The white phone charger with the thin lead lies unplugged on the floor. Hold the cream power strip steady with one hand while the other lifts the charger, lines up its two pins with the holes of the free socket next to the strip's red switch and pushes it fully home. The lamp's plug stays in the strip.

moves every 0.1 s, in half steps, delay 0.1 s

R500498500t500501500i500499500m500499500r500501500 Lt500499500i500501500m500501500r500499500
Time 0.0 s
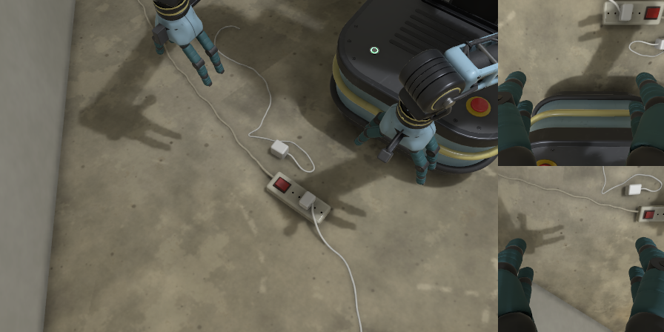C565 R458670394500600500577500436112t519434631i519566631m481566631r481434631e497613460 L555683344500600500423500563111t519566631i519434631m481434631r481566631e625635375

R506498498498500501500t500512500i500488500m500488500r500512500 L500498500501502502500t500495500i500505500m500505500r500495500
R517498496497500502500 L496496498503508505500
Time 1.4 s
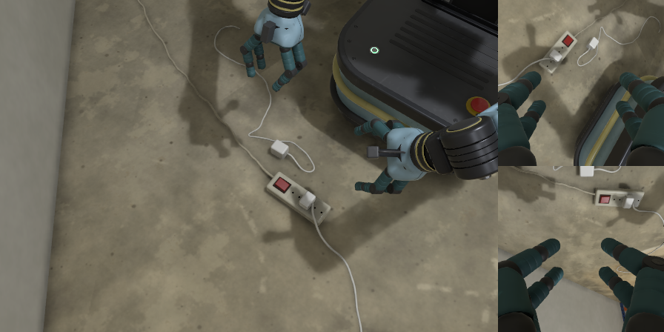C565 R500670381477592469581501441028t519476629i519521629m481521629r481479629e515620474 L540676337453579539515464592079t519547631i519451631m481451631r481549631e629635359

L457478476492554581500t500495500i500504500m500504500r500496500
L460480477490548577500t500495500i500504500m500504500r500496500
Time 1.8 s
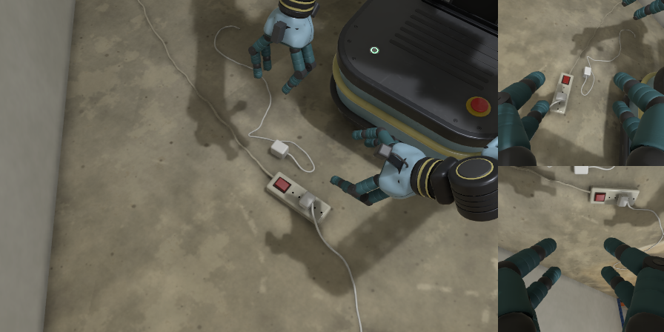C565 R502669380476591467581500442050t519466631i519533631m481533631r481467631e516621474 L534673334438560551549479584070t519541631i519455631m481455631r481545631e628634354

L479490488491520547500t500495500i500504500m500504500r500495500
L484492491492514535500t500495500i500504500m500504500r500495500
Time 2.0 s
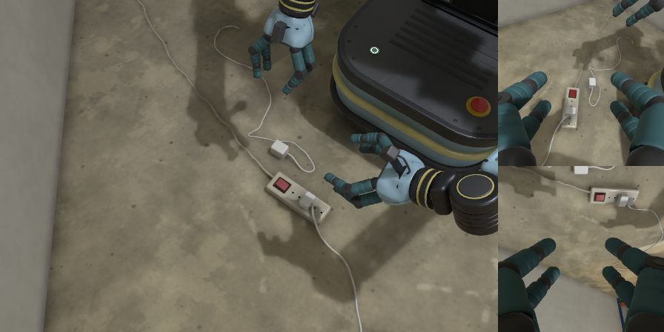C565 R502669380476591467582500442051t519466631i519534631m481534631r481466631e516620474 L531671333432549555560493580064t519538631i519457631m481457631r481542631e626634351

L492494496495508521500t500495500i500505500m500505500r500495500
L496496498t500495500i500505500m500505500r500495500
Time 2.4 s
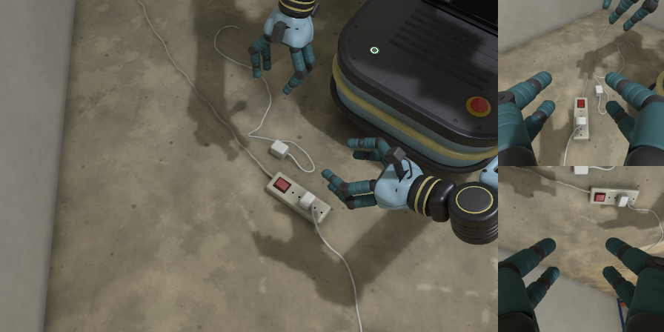C565 R502670380476591467582500442051t519466631i519534631m481534631r481466631e516620474 L530670332430544557563500578052t519531631i519463631m481463631r481536631e625633351

Lt500495500i500505500m500505500r500495500
Lt500495500i500505500m500505500r500495500
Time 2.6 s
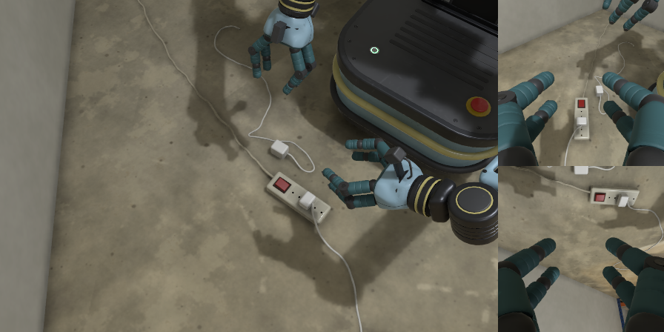C565 R502670380476591467582500442051t519466631i519534631m481534631r481466631e516620474 L530670332430544557563500578047t519528631i519465631m481465631r481534631e625633351

Lt500495500i500505500m500505500r500495500
Re487490502 Lt500495500i500505500m500505500r500495500
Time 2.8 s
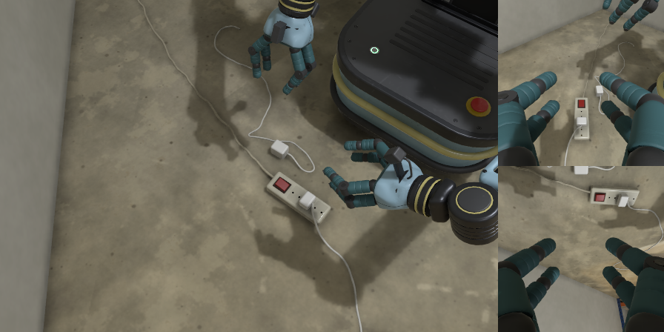C565 R502670380476591467582500442051t519466631i519534631m481534631r481466631e516620474 L530670332430544557563500578041t519525631i519468631m481468631r481531631e625633351

Re461476500 Lt500495500i500505500m500505500r500495500
Re440462497 Lt500495500i500505500m500505500r500495500
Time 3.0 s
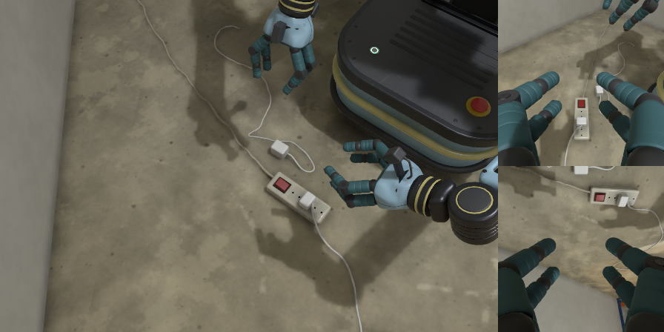C565 R502669380476591467582500442052t519466631i519534631m481534631r481466631e514619474 L530670332430544557563500578035t519522631i519471631m481471631r481528631e625633351

Re431456494 Lt500494500i500506500m500506500r500494500
Lt500495500i500506500m500506500r500494500
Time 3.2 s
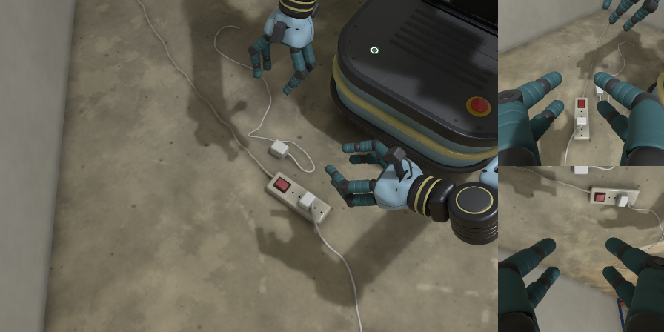C565 R502670380476591467582501442052t519466631i519534631m481534631r481466631e508616474 L530670332430544557563500578029t519519631i519474631m481474631r481525631e625633351

Lt500494500i500506500m500506500r500494500
Lt500494500i500506500m500506500r500494500
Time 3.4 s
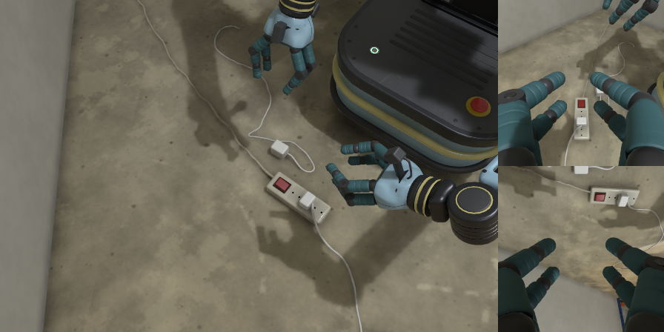C565 R502670380476591467581501442052t519466631i519534631m481534631r481466631e505614474 L530670332430544557563500578022t519516631i519477631m481477631r481522631e625633351

Lt500494500i500506500m500506500r500494500
Lt500494500i500506500m500506500r500494500
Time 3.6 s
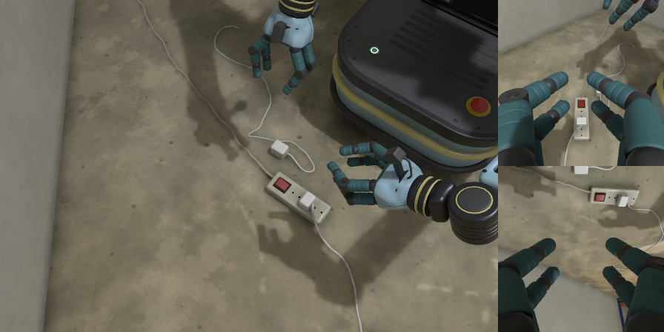C565 R502670380476591467581500442052t519466631i519534631m481534631r481466631e505614474 L530670332430544557563500578015t519512631i519481631m481481631r481518631e625633351

Lt500494500i500506500m500506500r500494500
Lt500494500i500506500m500506500r500494500
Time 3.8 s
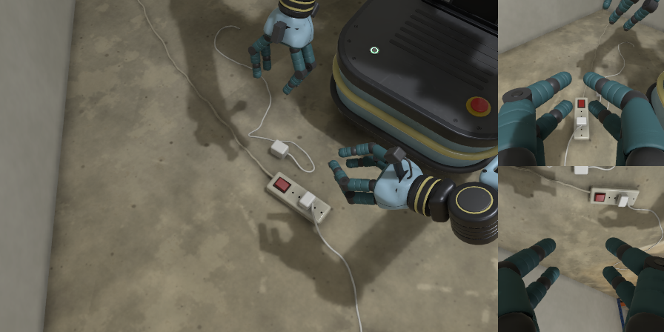C565 R502670380476591467582500442052t519466631i519534631m481534631r481466631e505614474 L530670332430544557563500578008t519508631i519484631m481484631r481515631e625633351

Li500506500m500506500r500494500
Li500506500m500506500r500494500e516496477
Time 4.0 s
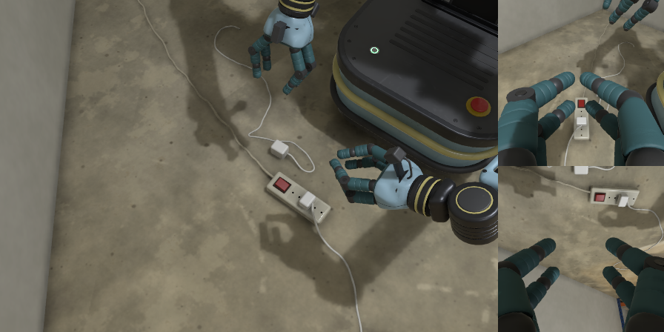C565 R502670380476591467582500442052t519466631i519534631m481534631r481466631e505614474 L530670332430544557563500578001t519505631i519487631m481487631r481511631e625633351

L498498501i500506500m500506500r500494500e534490450
Li500506500m500506500r500494500e548482428
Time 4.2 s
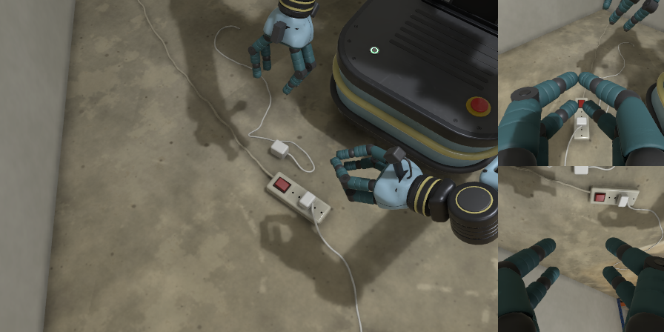C565 R502670380476591467582500442052t519466631i519534631m481534631r481466631e505614474 L529670332430544556563500578000t519505632i519490632m481491631r481508631e627633348

Lt500497498i500505498m500505498r500495498e548474418
Lt500492496i500512494m500511494r500489494e544468416
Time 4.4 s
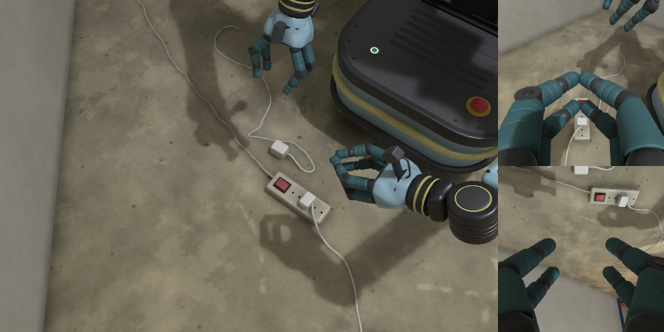C565 R502670380476591467582500442052t519466631i519534631m481534631r481466631e505614474 L529670332430544556563500578000t519505632i519492632m481493632r481506632e630631342

Lt500496498i500505497m500504497r500496497e537460416
Li500506498m500504498r500496498e528456418
